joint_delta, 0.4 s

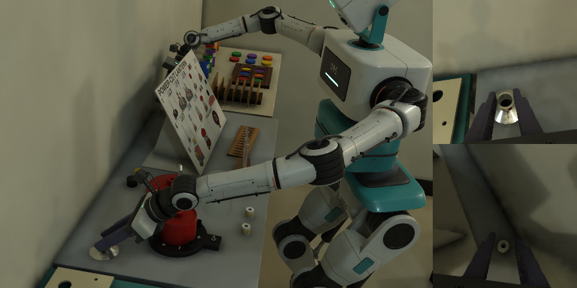R joints 99 63 -123 62 -46 49 -57, 595 -472 53, 42 32 -85, 60 -80 0, 36. L joints 80 34 -104 46 -70 24 -15, 776 304 35, 70 -23 -67, -31 -95 0, 31. Torso joints 289. Base. Camera 701 1246 819, -16 -86 -48, -99 15 7

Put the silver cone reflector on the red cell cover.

R501501500501499500500500 L531519477540478502542490 B500500500
